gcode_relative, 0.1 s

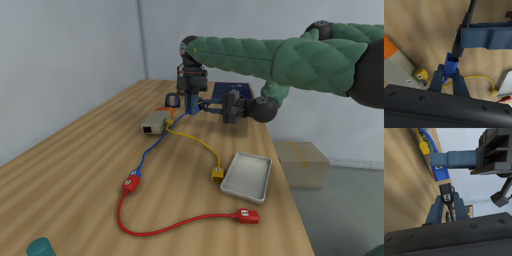R 993 -64 77, 96 -24 -12, 11 -3 99, 23. L 1039 -2 74, -3 22 -98, -87 48 13, 20. Camera 837 643 351, 26 -85 -46, -96 -29 -1

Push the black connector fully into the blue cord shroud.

T1 G91 G1 X0.0 Y-0.1 Z0.0 A0.0 B0.0 C0.0 S0.0
T2 G91 G1 X-0.5 Y-0.3 Z0.3 A0.0 B0.0 C0.0 S0.3
